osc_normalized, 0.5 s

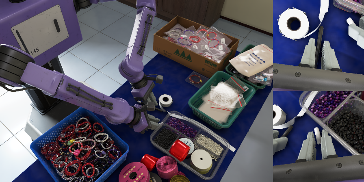R 611 86 568, 41 58 -71, 82 -58 0, 17. L 542 150 567, 45 10 -89, 21 -98 0, 18. Camera 852 -305 1316, -42 48 -77, 77 64 -2

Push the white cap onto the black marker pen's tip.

[0.000, -0.003, 0.003, 0.000, 0.000, 0.000, 1.00, 0.001, 0.000, 0.003, 0.000, 0.000, 0.000, 0.99]
